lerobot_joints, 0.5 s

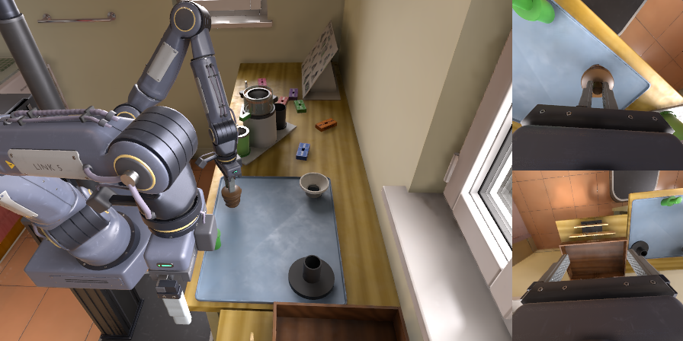R joints 46 7 37 71 -24 99 -14, 389 -420 478, 0 0 -100, 0 100 0, 110. L joints -2 36 6 129 -55 29 91, 339 158 108, 0 0 -100, -53 85 0, 17. Torso joints 575. Base. Camera 519 -694 909, -8 76 -65, 100 6 -5
{"right_j1.pos": 46.0, "right_j2.pos": 7.0, "right_j3.pos": 37.2, "right_j4.pos": 70.6, "right_j5.pos": -24.3, "right_j6.pos": 99.5, "right_j7.pos": -14.1, "right_grip.pos": 100, "left_j1.pos": -2.4, "left_j2.pos": 36.4, "left_j3.pos": 5.6, "left_j4.pos": 128.8, "left_j5.pos": -55.0, "left_j6.pos": 28.9, "left_j7.pos": 90.7, "left_grip.pos": 15, "t1.pos": 575.1, "forward.pos": 0.0, "left.pos": 0.0, "turn_left.pos": 0.0}

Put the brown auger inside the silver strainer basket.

{"right_j1.pos": 46.0, "right_j2.pos": 7.1, "right_j3.pos": 37.2, "right_j4.pos": 70.6, "right_j5.pos": -24.3, "right_j6.pos": 99.5, "right_j7.pos": -14.0, "right_grip.pos": 100, "left_j1.pos": 15.8, "left_j2.pos": 23.0, "left_j3.pos": 13.3, "left_j4.pos": 119.7, "left_j5.pos": -38.4, "left_j6.pos": 43.5, "left_j7.pos": 57.9, "left_grip.pos": 0, "t1.pos": 575.2, "forward.pos": -0.1, "left.pos": 0.2, "turn_left.pos": 0.0}
